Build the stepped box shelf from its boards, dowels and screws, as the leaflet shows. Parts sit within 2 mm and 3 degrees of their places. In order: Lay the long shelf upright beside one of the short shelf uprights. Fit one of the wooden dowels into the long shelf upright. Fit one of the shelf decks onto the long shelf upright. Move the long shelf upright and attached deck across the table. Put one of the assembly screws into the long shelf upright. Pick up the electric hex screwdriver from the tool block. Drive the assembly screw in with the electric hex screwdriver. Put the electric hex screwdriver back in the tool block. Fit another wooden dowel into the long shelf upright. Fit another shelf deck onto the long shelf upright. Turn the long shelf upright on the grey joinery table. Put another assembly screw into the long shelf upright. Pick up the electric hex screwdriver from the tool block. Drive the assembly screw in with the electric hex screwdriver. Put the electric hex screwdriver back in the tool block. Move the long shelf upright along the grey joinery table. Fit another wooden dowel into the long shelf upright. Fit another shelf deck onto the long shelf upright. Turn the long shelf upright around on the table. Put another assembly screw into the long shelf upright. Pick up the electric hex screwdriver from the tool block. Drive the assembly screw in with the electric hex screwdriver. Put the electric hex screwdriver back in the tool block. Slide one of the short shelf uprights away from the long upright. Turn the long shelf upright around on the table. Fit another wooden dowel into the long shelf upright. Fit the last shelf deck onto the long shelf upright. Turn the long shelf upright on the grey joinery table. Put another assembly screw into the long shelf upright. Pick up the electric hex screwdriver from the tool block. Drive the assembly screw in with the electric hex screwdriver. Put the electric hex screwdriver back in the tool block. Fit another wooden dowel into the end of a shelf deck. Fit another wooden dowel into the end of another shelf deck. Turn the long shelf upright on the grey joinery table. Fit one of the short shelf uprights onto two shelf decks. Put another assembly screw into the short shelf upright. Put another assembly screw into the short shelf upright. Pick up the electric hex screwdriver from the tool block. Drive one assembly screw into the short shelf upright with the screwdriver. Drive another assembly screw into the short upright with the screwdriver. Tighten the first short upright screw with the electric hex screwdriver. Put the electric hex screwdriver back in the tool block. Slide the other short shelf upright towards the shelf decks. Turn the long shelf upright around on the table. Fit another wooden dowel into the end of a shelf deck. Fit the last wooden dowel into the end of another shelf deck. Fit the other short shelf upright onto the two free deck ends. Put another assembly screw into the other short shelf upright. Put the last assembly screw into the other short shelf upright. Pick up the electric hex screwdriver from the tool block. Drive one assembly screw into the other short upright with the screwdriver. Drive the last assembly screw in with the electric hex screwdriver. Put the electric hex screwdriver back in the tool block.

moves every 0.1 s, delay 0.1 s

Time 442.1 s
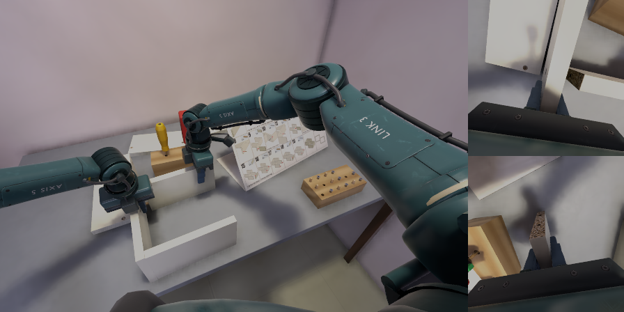C541 R472626367491600497543502410018e535539333 L433630338492598516591501542018e398546274 E478542

R482506489499498502500 L513502506502506495500
R480506488 L515502507503506495500
R480506487498498502500
L516502507503506494500
hold
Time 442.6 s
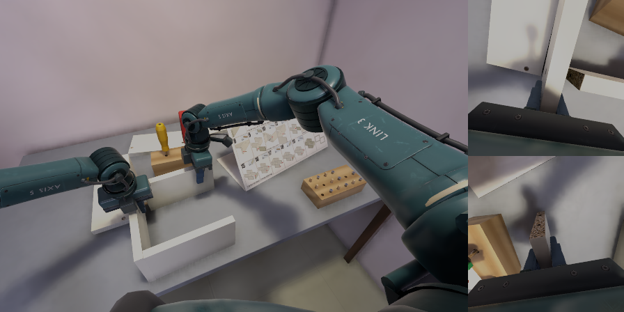C541 R471626367490600497543502410018e534540333 L432630338492598516591501542018e397546274 E478542

L517502507
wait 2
R490504491500499500500 L513502505502504497500
R498503495501499498500 L509502503501502498500
R499504498 L508502503501502499500
R498504499
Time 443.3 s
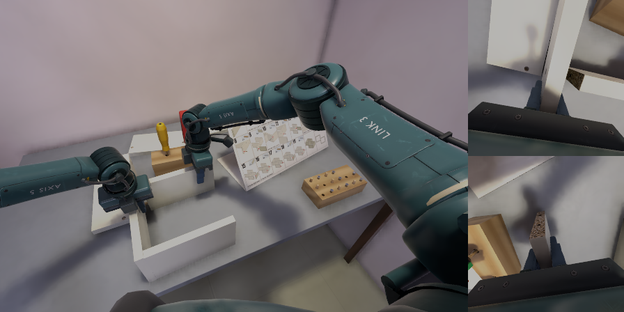C541 R471625366491600498542502409018e535539333 L432630338492598516591501542018e398546274 E478542

R498503500 L507502502
R497503501
R497503501
R498503500501500497500
R499503498
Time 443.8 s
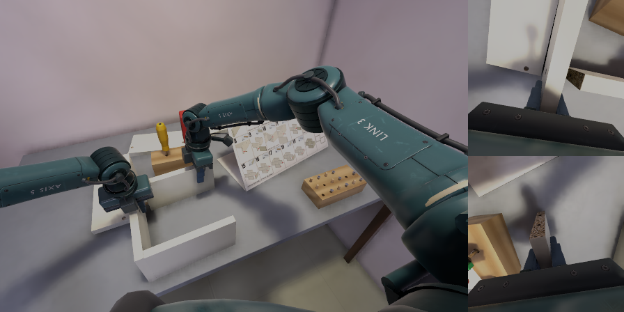C541 R471626367490599497544501410018e535540332 L433630338492598516591501542018e398546274 E478542

R500503495
R501503493
R501503493
R501503492
R501504492
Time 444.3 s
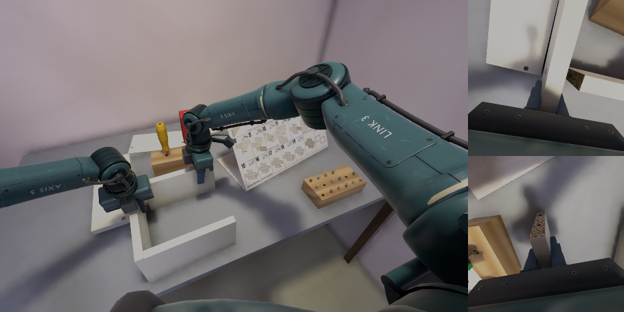C541 R472626366490600499541503409018e536539333 L433630338492598516591501542018e398546274 E478542

R500504493
hold
R498503496
R497503498
R497504499
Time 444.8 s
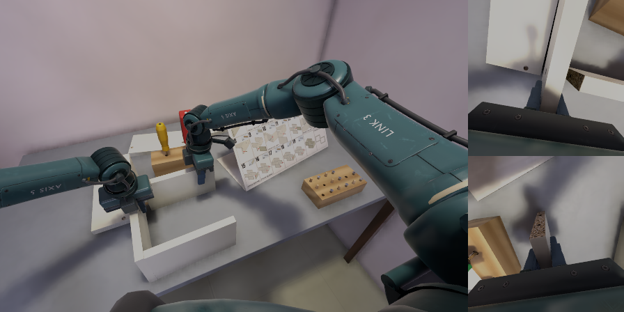C541 R472626366490600499541503409018e537538333 L433630338492598516591501542018e398546274 E478542

R497504499
R495504497500498498500 L507502503501502498500
R493504495500498499500 L508502504501503498500
R491504494499499499500 L509502504501503497500
R488505493499499500500 L511502505502504497500
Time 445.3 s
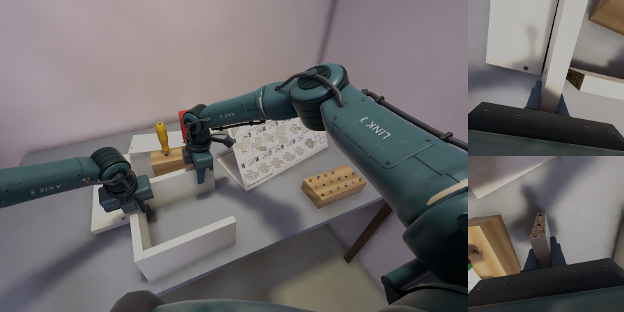C541 R471626367490600498543502410018e535539333 L433630338492598516591501542018e398546274 E478542

R486505491499499501500 L512502505502504496500
R484505490 L513502506502505495500
R481505488499499502500 L514502506
R480506487 L515502507503506494500
R481506487498498502500
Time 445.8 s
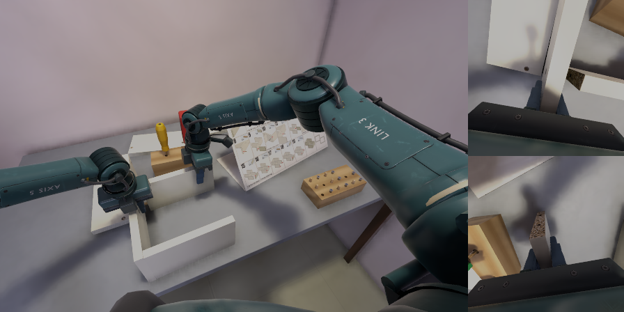C541 R471626367490600498542502409018e535540333 L432630338492598516591501542018e397546274 E478542

R481506488
hold
hold
hold
R486505489499499501500 L515502505502505496500
R490504491499499500500 L512502504502504497500
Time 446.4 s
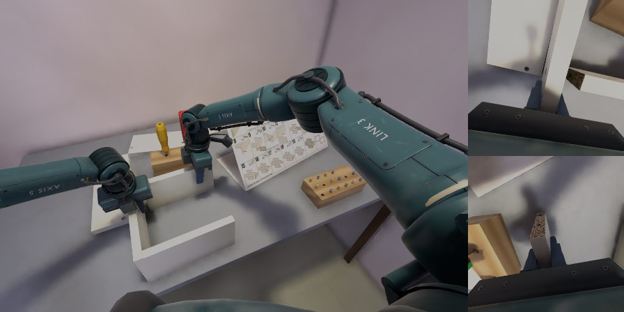C541 R471626367490599498543502410018e534540333 L432630338492598516591501542018e397546274 E478542

R495504493500499498500 L510502503501503498500
R499503495501499497500 L507502502500501499500
R503503498501498496500 L504502501500500501500
R507503501501498495500 L502502500499499502500
R507503501501498494500
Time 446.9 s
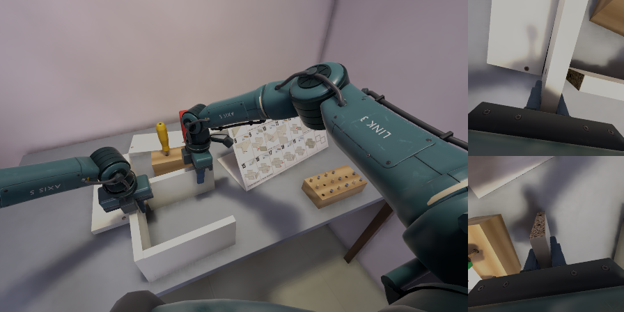C541 R472625366491600498542502409018e536539333 L433630338492598516591501542018e398546273 E478542

L500502499
hold
R504504500
hold
hold
R503503500501499496500 L501502500
